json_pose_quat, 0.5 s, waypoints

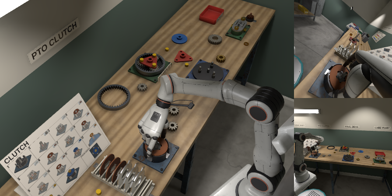R 472 227 67, -1 2 -100, -33 94 2, 67, tips 21 7 176, 22 128 178, 9 63 94, -14 59 84, -31 57 76. Base. Camera -159 778 1275, 53 -42 -73, -62 -78 0
{"arm": {"position": [0.472, 0.227, 0.067], "rotation": [0.003, 0.166, -0.986, -0.012], "gripper": 0.067, "thumb": [0.021, 0.007, 0.176], "index": [0.022, 0.128, 0.178], "middle": [0.009, 0.063, 0.094], "ring": [-0.014, 0.059, 0.084], "little": [-0.031, 0.057, 0.076]}, "base": [0.000, 0.000, 0.000]}

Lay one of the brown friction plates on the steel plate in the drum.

{"arm": {"position": [0.473, 0.228, 0.061], "rotation": [0.018, 0.156, -0.988, -0.012], "gripper": 0.052, "thumb": [0.022, 0.012, 0.177], "index": [0.021, 0.123, 0.179], "ring": [-0.015, 0.059, 0.084], "little": [-0.030, 0.057, 0.076]}}
